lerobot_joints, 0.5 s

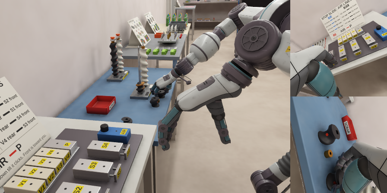R joints 74 92 -83 110 8 -29 48, 580 -644 28, 20 -49 -85, 94 33 3, 38, tips 20 26 153, 34 81 154, 9 87 155. L joints 76 87 -38 140 66 -75 54, 543 345 329, 0 0 -100, -100 0 0, 119, tips 22 14 152, 30 -130 154, 6 -130 154. Torso joints 421. Base. Camera 650 850 664, 2 -92 -40, -100 0 -4
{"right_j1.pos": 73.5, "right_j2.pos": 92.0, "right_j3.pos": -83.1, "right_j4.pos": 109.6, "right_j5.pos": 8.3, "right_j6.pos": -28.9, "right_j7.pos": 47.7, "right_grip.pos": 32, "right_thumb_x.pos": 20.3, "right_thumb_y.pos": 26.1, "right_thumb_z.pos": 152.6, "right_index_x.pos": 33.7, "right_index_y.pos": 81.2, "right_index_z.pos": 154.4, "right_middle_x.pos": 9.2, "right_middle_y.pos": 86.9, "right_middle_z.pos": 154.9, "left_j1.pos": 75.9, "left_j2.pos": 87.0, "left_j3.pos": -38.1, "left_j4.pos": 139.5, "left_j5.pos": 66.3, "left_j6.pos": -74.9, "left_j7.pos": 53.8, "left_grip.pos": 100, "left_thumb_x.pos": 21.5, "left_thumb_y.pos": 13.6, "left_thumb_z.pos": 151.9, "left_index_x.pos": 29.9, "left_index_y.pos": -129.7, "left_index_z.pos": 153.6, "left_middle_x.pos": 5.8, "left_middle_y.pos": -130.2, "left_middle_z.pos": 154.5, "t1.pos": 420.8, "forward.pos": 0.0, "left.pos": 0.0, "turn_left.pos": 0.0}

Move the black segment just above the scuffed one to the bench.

{"right_j1.pos": 73.5, "right_j2.pos": 91.8, "right_j3.pos": -83.2, "right_j4.pos": 109.8, "right_j5.pos": 7.2, "right_j6.pos": -29.4, "right_j7.pos": 48.4, "right_grip.pos": 34, "right_thumb_x.pos": 20.3, "right_thumb_y.pos": 25.0, "right_thumb_z.pos": 152.6, "right_index_x.pos": 33.6, "right_index_y.pos": 82.3, "right_index_z.pos": 154.4, "right_middle_x.pos": 9.2, "right_middle_y.pos": 88.0, "right_middle_z.pos": 154.9, "left_j1.pos": 75.9, "left_j2.pos": 86.9, "left_j3.pos": -38.1, "left_j4.pos": 139.5, "left_j5.pos": 66.3, "left_j6.pos": -75.0, "left_j7.pos": 53.8, "left_grip.pos": 100, "left_thumb_x.pos": 21.5, "left_thumb_y.pos": 13.6, "left_thumb_z.pos": 151.9, "left_index_x.pos": 29.9, "left_index_y.pos": -129.7, "left_index_z.pos": 153.6, "left_middle_x.pos": 5.8, "left_middle_y.pos": -130.2, "left_middle_z.pos": 154.5, "t1.pos": 420.8, "forward.pos": 0.1, "left.pos": 0.1, "turn_left.pos": 0.0}
